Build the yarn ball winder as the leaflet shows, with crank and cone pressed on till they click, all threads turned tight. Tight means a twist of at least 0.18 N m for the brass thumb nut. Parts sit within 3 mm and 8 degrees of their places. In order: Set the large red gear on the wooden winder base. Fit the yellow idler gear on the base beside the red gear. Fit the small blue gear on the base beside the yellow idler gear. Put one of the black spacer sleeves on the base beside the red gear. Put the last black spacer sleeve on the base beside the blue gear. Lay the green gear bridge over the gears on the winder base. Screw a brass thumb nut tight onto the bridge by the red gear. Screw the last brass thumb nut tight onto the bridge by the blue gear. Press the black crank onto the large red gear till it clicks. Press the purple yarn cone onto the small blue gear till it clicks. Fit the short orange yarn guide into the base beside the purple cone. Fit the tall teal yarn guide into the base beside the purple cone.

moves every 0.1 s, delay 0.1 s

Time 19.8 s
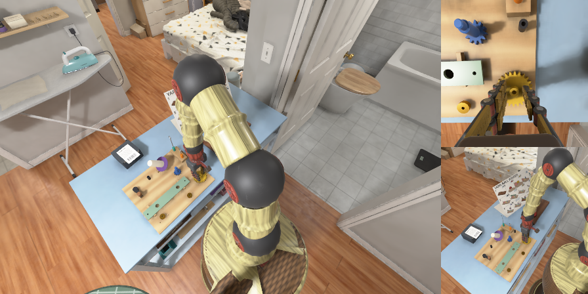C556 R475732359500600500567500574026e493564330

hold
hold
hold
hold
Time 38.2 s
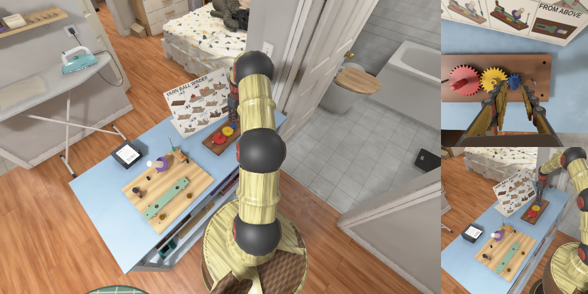C557 R523708444500600501565499576032e525575356

R461474470499507500500
R457484466500508500500
R455492465499508500500
R455495465499508500500
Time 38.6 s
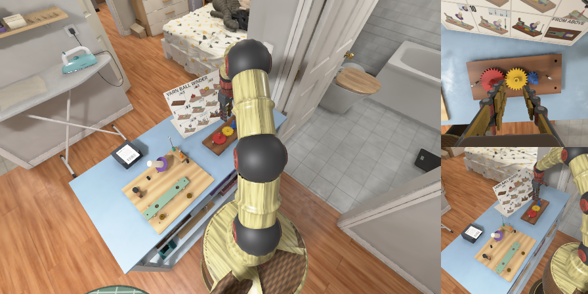C556 R509699434500600501571499570034e519567349

R455497465499508500500
R456498464499507501500
R456497464500507501500
R455497465500508501500
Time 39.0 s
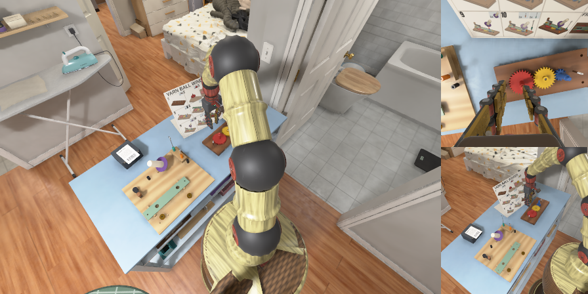C556 R491698420500600500579499561034e510561341

R455497465499508500500
R455497465499508500500
R455498465500507501500
R456498465500507501500
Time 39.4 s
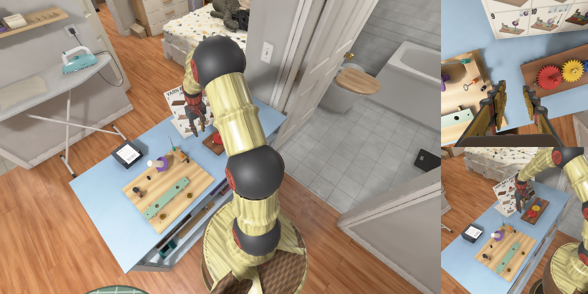C556 R469698404501600501586499551034e500557331

R456497465499508501500
R456497465499508501500
R455497466500508501500
R455497466500507501500
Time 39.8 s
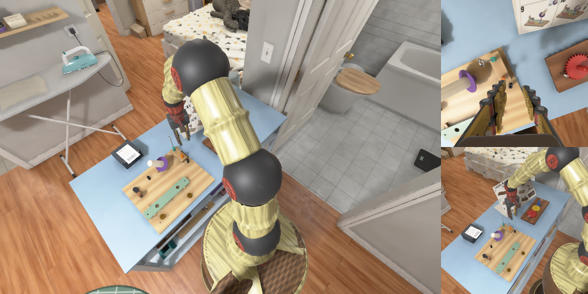C556 R451697390501600501591499541034e491556324

R456497466499507501500
R456498466499508500500
R456498466500508500500
R456499466500507501500
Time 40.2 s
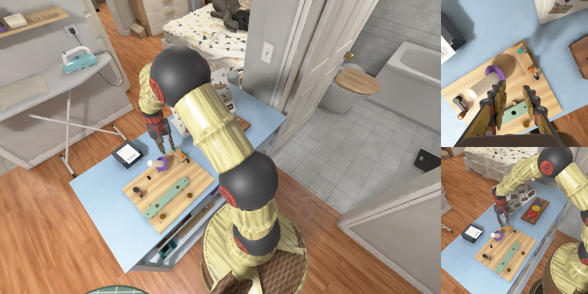C556 R431697375501600501595499530034e482556318

R457501467499507501500
R458506467499508501500
R463517471500508501500
R469526476500507501500
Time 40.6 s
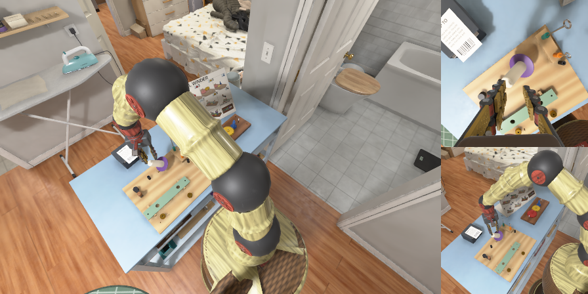C556 R415698363501600501598499520034e475558314

R482529485499505501500
R493525494
R501515500
hold
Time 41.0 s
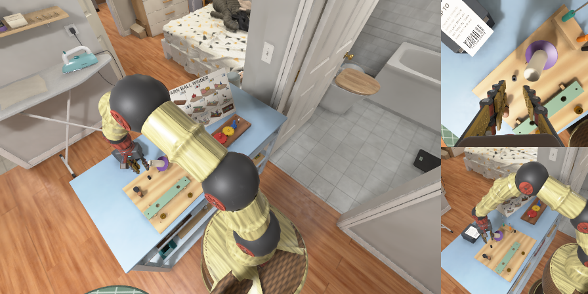C556 R406711356501600500599499513034e467566315

R502498500
hold
R501499499500500500496
R501507500
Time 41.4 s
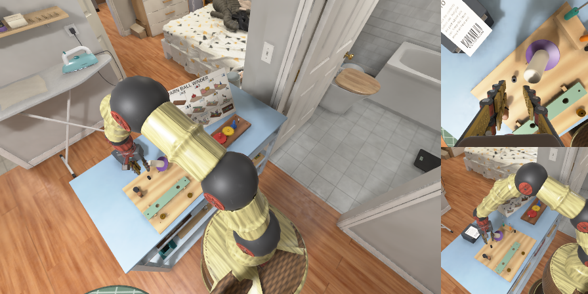C556 R406711356500600500599500513034e466566314

R501517500
R502525500
R501528500500500501500
R501528499
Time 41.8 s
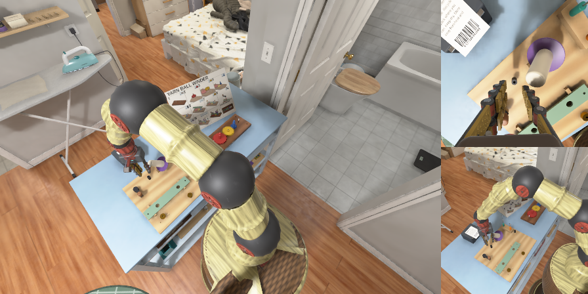C556 R406718356501600500599499513030e463570316

R502526499
R502521499
R502515500
R501507500
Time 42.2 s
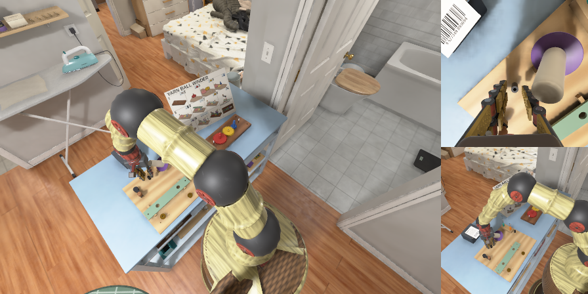C556 R406730356500600500599500513030e460577319

R501501500
hold
R502498500500500500478
hold
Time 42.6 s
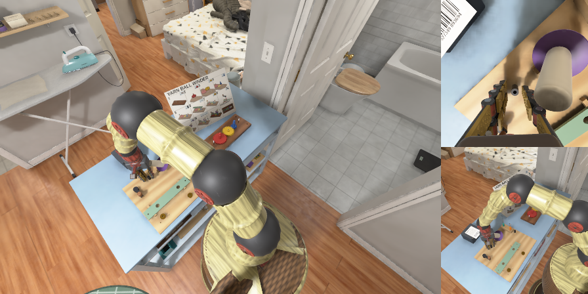C556 R406732356500600500599500513030e459579320

hold
R501498500
hold
hold
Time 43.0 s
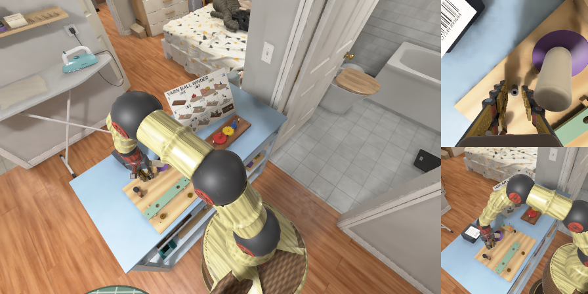C556 R406732356500600500599500513022e459579320

hold
hold
hold
hold
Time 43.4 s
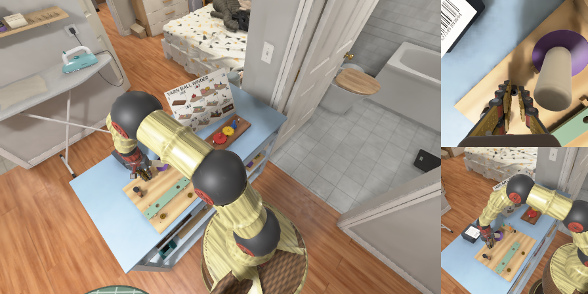C556 R406732356500600500599500513012e459579320

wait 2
R501491500500500501492
R501481500
R501466500
R502455499
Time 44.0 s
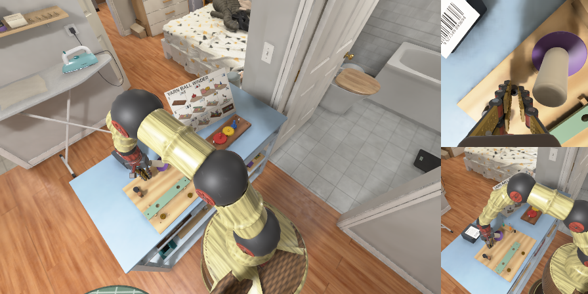C556 R406727356499600500599501513012e462574318

R502447500
R504445501500499499500
R514450508500496499500
R526459515499493499500
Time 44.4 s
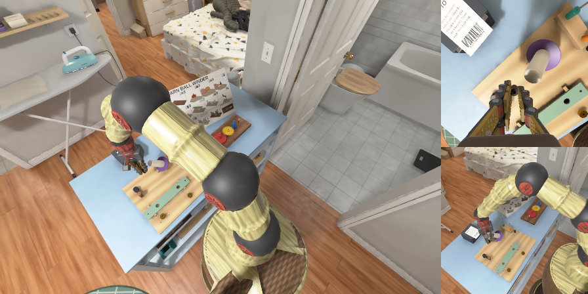C556 R406706357499600501599501514012e471561313

R539475523499491499500
R546488529500490499500
R549500530500490499500
R549504530500490500500
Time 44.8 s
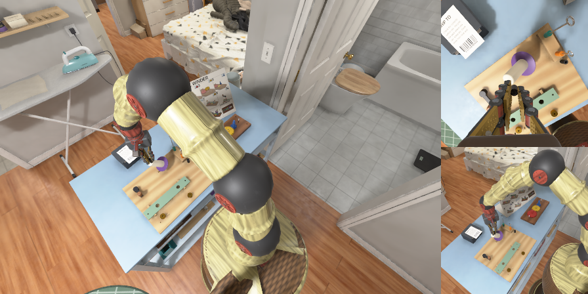C556 R420697365499600500597501526012e479556315

R549506529500489500500
R550507528500489499500
R549507529501489499500
R548507530501490499500
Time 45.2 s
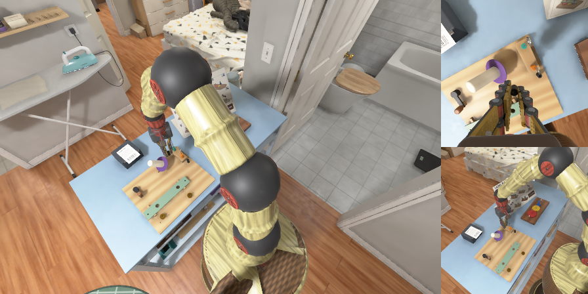C556 R442700379499600499591501542012e490556322

R549507530501490499500
R549507529501489499500
R549507529501489500500
R549507529500489499500
